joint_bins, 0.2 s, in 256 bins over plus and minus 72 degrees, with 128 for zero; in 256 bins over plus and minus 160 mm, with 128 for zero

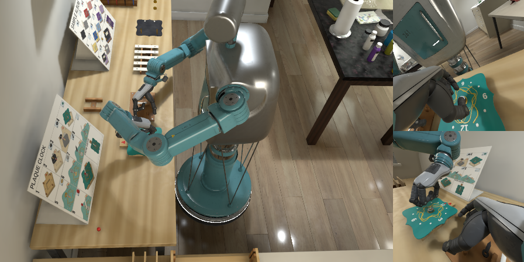R joints 26 31 -45 118 45 -53 42, 393 -2 55, -22 59 -78, 92 39 3, 48, tips 16 4 125, 15 91 126, 6 43 73. L joints 75 27 -83 80 109 -100 -101, 390 136 56, -11 9 -99, 92 39 -7, 12, tips 18 -28 107, 18 -66 108, 6 -43 74. Torso joints 308. Base. Camera 313 1066 1333, -9 -60 -79, -100 4 8

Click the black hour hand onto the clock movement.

142 137 123 125 148 120 103 126 128 125 128 128 130 128 128 128 129 126 134 131 130 131 136 147 31 128 128 128 128 128 128 128 128 128 128 128 128 128
